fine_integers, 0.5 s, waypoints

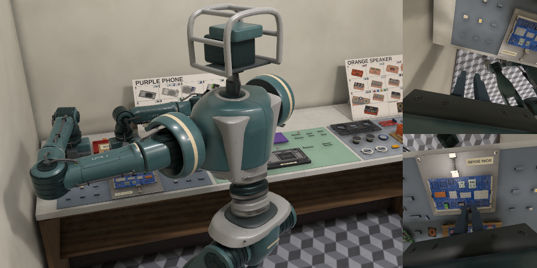R 450 97 60, 0 0 -100, 35 93 0, 10. L 398 332 156, -1 0 -100, -50 -87 0, 18. Base. Camera -716 888 953, 61 -63 -48, -71 -70 1
44960,9722,6019,-5668,-30899,28,969,39833,33191,15619,30344,-8058,-145,1829,0,0,0

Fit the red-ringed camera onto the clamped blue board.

45890,11498,3737,-7945,-30372,40,0,39824,33218,15555,30381,-8084,-42,1829,-38,0,4
